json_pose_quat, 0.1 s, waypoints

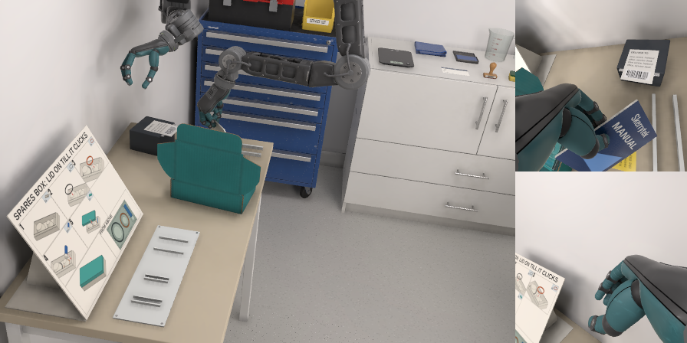R 409 -157 329, 53 14 -84, 59 -77 25, 26, tips 15 27 125, 21 67 125, 4 67 125, -13 68 121. L 183 -33 154, -34 11 -93, -78 52 34, 0, tips 16 -42 122, 23 -57 125, 5 -56 124, -10 -43 56. Base. Camera 1651 838 1017, -77 -37 -52, -48 87 9
{"right": {"position": [0.409, -0.157, 0.329], "rotation": [0.031, 0.896, 0.339, 0.284], "gripper": 0.026, "thumb": [0.015, 0.027, 0.125], "index": [0.021, 0.067, 0.125], "middle": [0.004, 0.067, 0.125], "ring": [-0.013, 0.068, 0.121]}, "left": {"position": [0.183, -0.033, 0.154], "rotation": [0.127, 0.471, -0.863, -0.130], "gripper": 0.000, "thumb": [0.016, -0.042, 0.122], "index": [0.023, -0.057, 0.125], "middle": [0.005, -0.056, 0.124], "ring": [-0.010, -0.043, 0.056]}, "base": [0.000, 0.000, 0.000]}

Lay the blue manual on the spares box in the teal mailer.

{"right": {"position": [0.409, -0.157, 0.328], "rotation": [0.033, 0.894, 0.346, 0.282], "index": [0.022, 0.068, 0.125], "ring": [-0.012, 0.068, 0.121]}, "left": {"position": [0.192, -0.024, 0.160], "rotation": [0.102, 0.403, -0.901, -0.124], "thumb": [0.016, -0.052, 0.118], "index": [0.023, -0.052, 0.123], "middle": [0.005, -0.051, 0.122]}}
